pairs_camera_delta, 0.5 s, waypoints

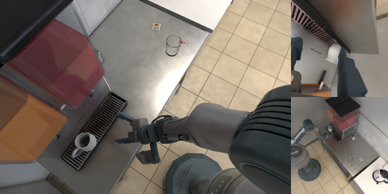R -105 173 702, -73 27 62, 14 96 -25, 90. Camera 842, -1 -35 -94

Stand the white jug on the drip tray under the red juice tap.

position x=-110 y=+53 z=+22 rotation rx=-7.4 ry=-10.5 rz=-2.2
